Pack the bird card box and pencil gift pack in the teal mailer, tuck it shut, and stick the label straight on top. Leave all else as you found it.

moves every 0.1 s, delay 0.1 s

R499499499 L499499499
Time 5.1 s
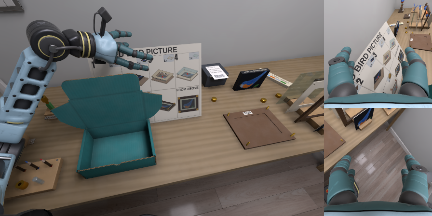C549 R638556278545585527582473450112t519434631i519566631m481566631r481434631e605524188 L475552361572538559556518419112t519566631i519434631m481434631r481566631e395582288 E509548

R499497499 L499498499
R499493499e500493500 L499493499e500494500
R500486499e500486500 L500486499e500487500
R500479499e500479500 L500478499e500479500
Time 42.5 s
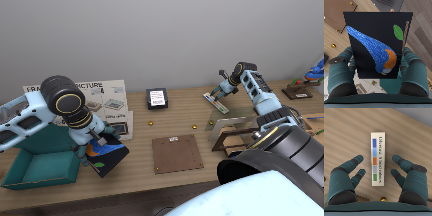C550 R579643403483595528586500552061t519461631i519538631m481539631r481461631e583587311 L445606305501600498436500423102t519559632i519440632m481440632r481559632e395557247 E466549

R496515504
R494522506
R494526507
R494527507
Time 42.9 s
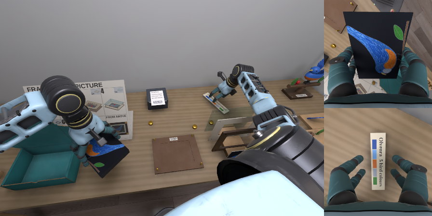C550 R577647405483595528586501552061t519461631i519538631m481539631r481461631e580588313 L445606305501600498436500423102t519559632i519440632m481440632r481559632e395557247 E466549

R496522505
R496518503
R497511502
R498507500
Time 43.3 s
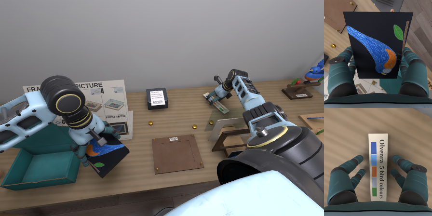C550 R576656407483595527586501552061t519461631i519538631m481539631r481461631e574588317 L445606305501600498436500423102t519559632i519440632m481440632r481559632e395557247 E466549

hold
hold
hold
hold
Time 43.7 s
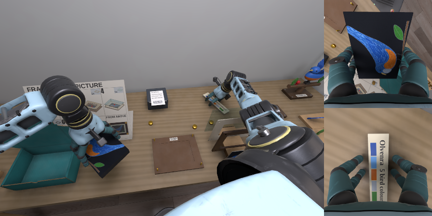C550 R575658408483595528586500552061t519461631i519538631m481539631r481461631e573588319 L445606305501600498436500423102t519559632i519440632m481440632r481559632e395557247 E466549

Rt500512500i500488500m500488500r500512500
hold
Rt500512500i500488500m500488500r500512500
Rt500502500i500497500m500497500r500503500
Rt500505499i500492499m500492499r500509498
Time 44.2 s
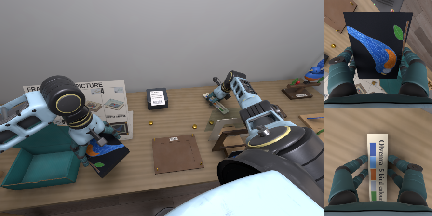C550 R575658408483595528586500552039t519472631i519528631m481529631r481470632e573588319 L445606305502600498436500423102t519559632i519440632m481440632r481559632e395557247 E466549

Rt500509497i500486496m500484496r500516496
Rt500512496i500482494m500480494r500521494
hold
Rt500507498i500488496
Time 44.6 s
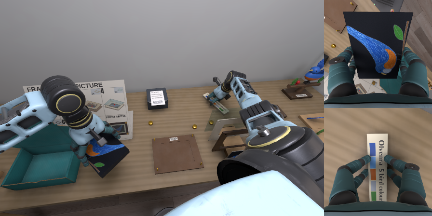C550 R575658408483595528586500552026t519478630i519520629m481527631r481471631e573588319 L445606305501600498436500423102t519559632i519440632m481440632r481559632e395557247 E466549

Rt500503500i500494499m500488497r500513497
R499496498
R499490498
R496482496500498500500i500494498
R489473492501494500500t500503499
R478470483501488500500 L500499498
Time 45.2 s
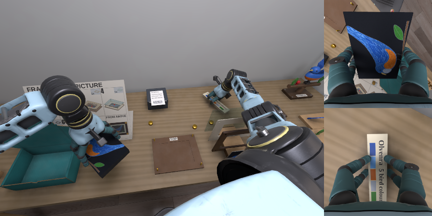C550 R575655407483595528585500553026t519478630i519520630m481527631r481471631e574588317 L445606305501600498436500423102t519559632i519440632m481440632r481559632e395557247 E466549

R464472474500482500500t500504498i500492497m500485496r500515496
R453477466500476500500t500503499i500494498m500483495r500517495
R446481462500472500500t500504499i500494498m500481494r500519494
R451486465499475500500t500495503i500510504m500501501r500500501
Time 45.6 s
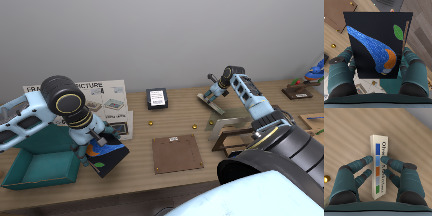C550 R561645398477595524569499572012t519483628i519512627m481514627r481485628e582591309 L445606305502600498436500423102t519559632i519440632m481440632r481559632e395557247 E466549

R468491477499484501500
R485496488499492501500
hold
Rm500502501
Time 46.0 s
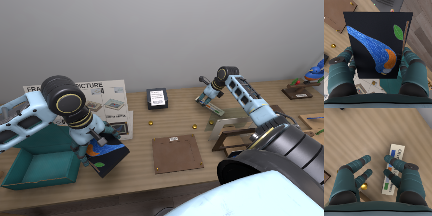C550 R553644392474595519559500581029t519477631i519522631m481522630r481478631e583592307 L446606305502600498436500423102t519559632i519440632m481440632r481559632e395557247 E466549

hold
R502498499500501500500t500492500i500508500m500508500r500492500
R508497501500503500500t500484500i500516500m500516500r500484500
R516496503500505500500
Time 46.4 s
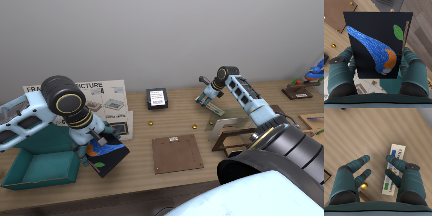C550 R554643393474595519559500580044t519469632i519529631m481529631r481471631e583592307 L446606305502600498436500423102t519559632i519440632m481440632r481559632e395557247 E466549

R528495507500508500500
R535494509501510500500 Li500519503r500478504
R533494508501510500500
R526495505500508500500
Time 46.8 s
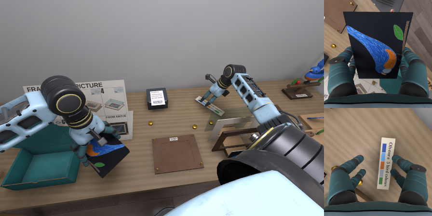C550 R563642396476594522567500574061t519461631i519538631m481538631r481462631e585590307 L446606305501600498436500423102t519559632i519440632m481440632r481559632e395557247 E466549

R515497502500505500500
hold
hold
hold
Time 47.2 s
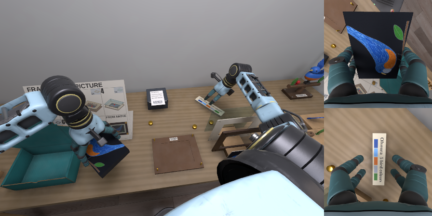C550 R567641397476594523570500571061t519461631i519538631m481539631r481462631e585589307 L445606305502600498436500423102t519559632i519440632m481440632r481559633e395557247 E466549

R500502500
R500507502500501500500
R498516504500502500500
R497524506
R495528507501502499500
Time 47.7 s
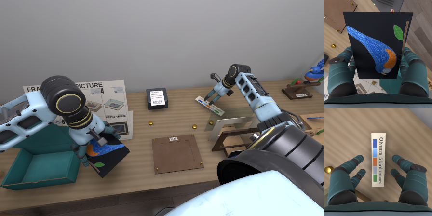C550 R567645398477595523571501570061t519461631i519538631m481539631r481462631e583590309 L445606305501600498436500423102t519559632i519440632m481440632r481559633e395557247 E466549

R494529507
R494525505
R495520504
R496514502500500500500
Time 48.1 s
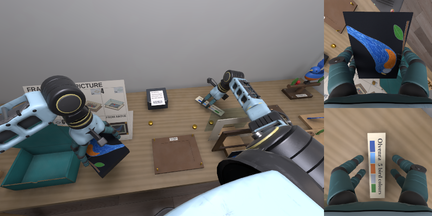C550 R566654400478595524572500569061t519461631i519538631m481539631r481462631e579592311 L446606305501600498436500423102t519559632i519440632m481440632r481559633e395557247 E466549

R498508501
hold
hold
hold
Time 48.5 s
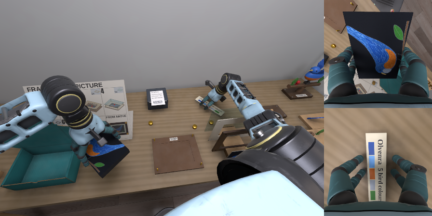C550 R565658401478595523572500569061t519461631i519538631m481539631r481462631e576592313 L446606305501600498436500423102t519559632i519440632m481440632r481559633e395557247 E466549

hold
R499500498t500502500i500497500m500497500r500503500
Rt500506499i500491499m500491499r500509499
R500500498t500510500i500490500m500489500r500511500
Rt500512500i500488500m500488500r500512500
Rt500502500i500497500m500497500r500503500
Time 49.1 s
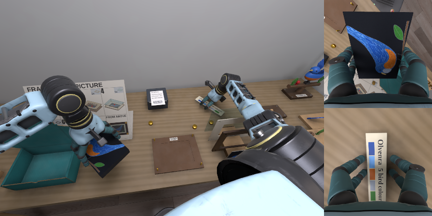C550 R565658401478595523572500569049t519467631i519532631m481533631r481468630e576593313 L446606305501600498436500423102t519559632i519440632m481440632r481559633e395557247 E466549

Rt500506498i500490498m500489498r500511498
Rt500509497i500484495m500482495r500518495
Rt500511497i500482495m500480495r500521495
Ri500487496
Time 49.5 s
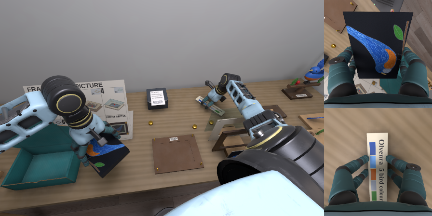C550 R565658402478595523572500569029t519476630i519521629m481528631r481472631e576593313 L446606305501600498436500423102t519559632i519440632m481440632r481559633e395557247 E466549

R499499498
R499493498
R498486498t500503500i500492498m500485496r500517496
R493476494501496500500t500501500i500495499m500488497r500514497
